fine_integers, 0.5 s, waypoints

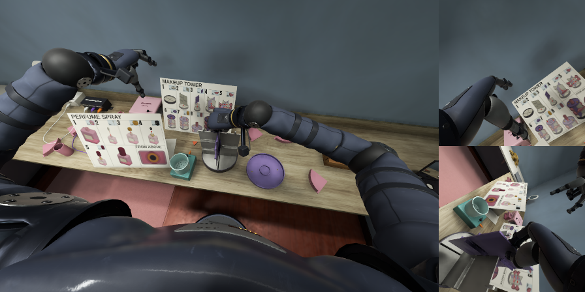R 472 73 284, 42 7 -90, -2 100 7, 0, tips 15 38 124, 24 51 125, 5 52 125, -10 43 56, -22 41 51. L 529 330 442, 42 -4 -91, -90 8 -42, 96, tips 15 12 123, 24 -105 124, 6 -106 125, -10 -40 66, -21 -39 60. Base. Head 9 59. Camera 118 11 749, 51 8 -86, 16 -99 0
47169,7284,28412,-15,27038,956,0,1478,3786,12400,2389,5117,12513,493,5233,12452,-993,4274,5560,-2167,4148,5100,52913,32997,44168,-18940,20777,-4575,9600,1509,1228,12299,2395,-10537,12435,591,-10614,12531,-977,-4009,6628,-2117,-3858,5963,0,0,0,1628,10255

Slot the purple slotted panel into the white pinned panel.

47156,7129,24820,-20,27023,964,42,1697,5451,11775,2163,4241,12175,495,4361,11966,-1004,4297,5519,-2099,4067,5174,52896,32977,44184,-18939,20776,-4577,9600,1503,1195,12310,2356,-10552,12429,547,-10616,12531,-1044,-3991,6674,-2060,-3848,5996,0,-1,-2,1624,10254
